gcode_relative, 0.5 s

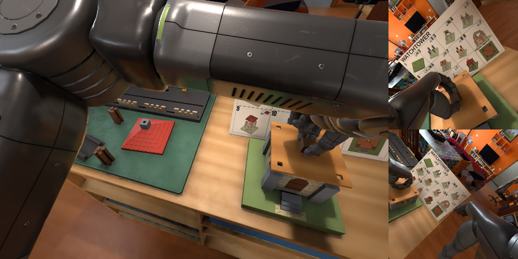R 429 -432 307, 0 0 -100, 98 22 0, 96, tips 15 -12 123, 21 106 124, 4 106 125, -13 107 122, -28 104 102. L 479 -163 143, 0 2 -100, -99 15 0, 19, tips 16 -30 124, 24 -65 125, 6 -64 125, -10 -39 58, -22 -42 51. Base. Camera 251 13 419, 65 16 -74, 17 -98 -6

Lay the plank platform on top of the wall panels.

T2 G91 G1 X-0.2 Y-0.5 Z-12.6 A0.0 B0.0 C0.0 S4.4
